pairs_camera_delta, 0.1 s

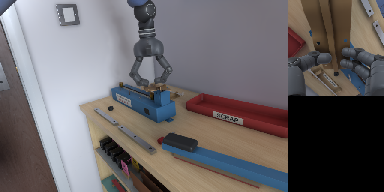R 31 -44 740, 11 94 33, -99 7 11, 20, tips 0 -21 154, 15 22 160, -15 22 160. Camera 339, -10 -93 -35

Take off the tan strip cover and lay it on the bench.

position x=+0 y=+23 z=+10 rotation rx=+1.0 ry=+0.1 rz=+0.9 grip=+2 thumb thumb_x=+0 thumb_y=-3 thumb_z=+4 index index_x=+0 index_y=+0 index_z=+1 middle middle_x=+0 middle_y=+0 middle_z=+0
